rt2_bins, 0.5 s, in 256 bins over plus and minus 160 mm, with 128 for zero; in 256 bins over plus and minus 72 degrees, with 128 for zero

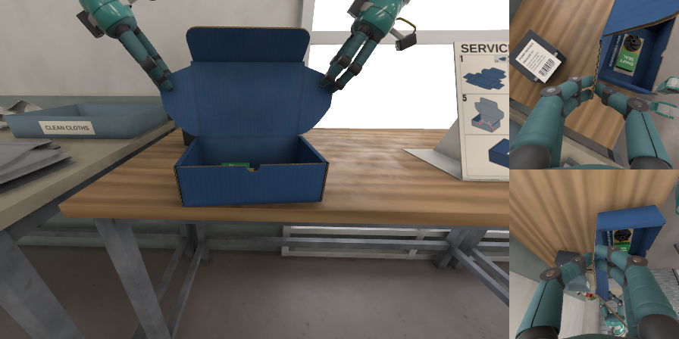R 614 -157 186, 13 48 -87, -99 10 -10, 0, tips 0 -8 144, 12 8 146, -12 8 146. L 596 160 186, 24 -46 -86, -94 -34 -8, 0, tips 0 7 143, 12 -7 145, -12 -8 145. Base. Head -1 26. Camera 193 -1 199, 90 -1 -44, -2 -100 0

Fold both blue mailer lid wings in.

0 104 143 127 128 137 49 255 128 128 128 128 128 128 128 128 128 105 107 128 128 135 203 255 128 130 129 128 126 129 128 127 129 128 128 128 128 128
